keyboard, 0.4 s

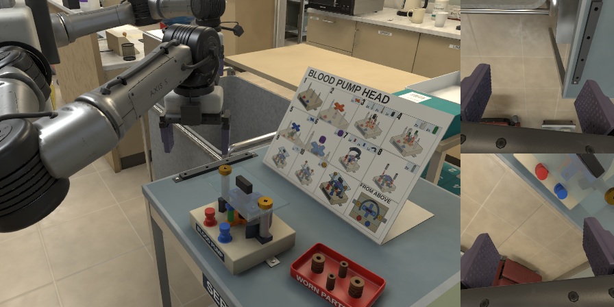R -64 319 623, 0 100 0, 100 0 -8, 94. L -62 313 1098, 0 100 0, 38 0 -92, 94. Base. Camera 563, 0 48 88, 100 1 0

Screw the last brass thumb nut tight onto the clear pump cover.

esc
